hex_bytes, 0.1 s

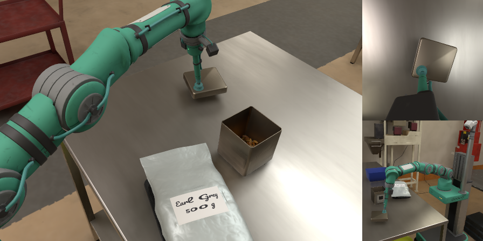R 73 631 803, 14 97 18, 74 -22 63, 0. Camera 1543, 2 69 72, 100 -2 0

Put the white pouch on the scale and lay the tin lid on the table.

7FE7FB859800800800FFF
